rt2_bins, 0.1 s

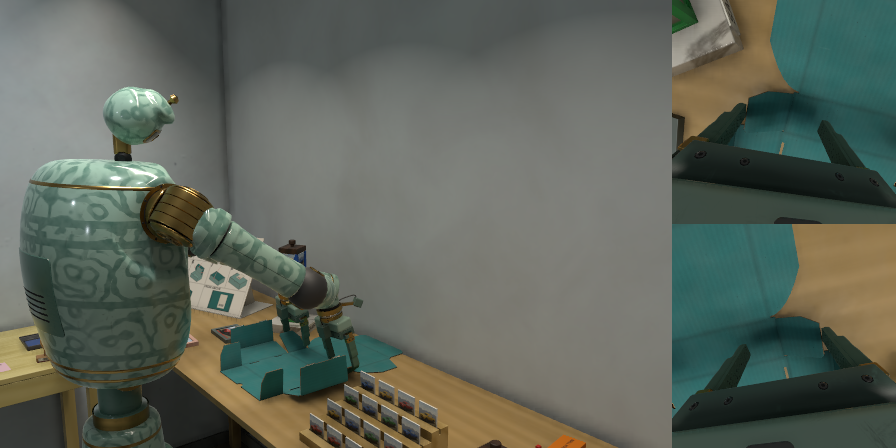R 545 -189 813, 20 -13 -97, -14 -98 11, 101. L 577 43 812, 21 9 -97, -13 -98 -12, 101. Base. Camera -571 -1319 1459, 69 71 -17, 72 -70 -1

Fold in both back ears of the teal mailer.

0 128 128 128 128 128 128 24 128 128 128 128 128 128 23 128 128 128
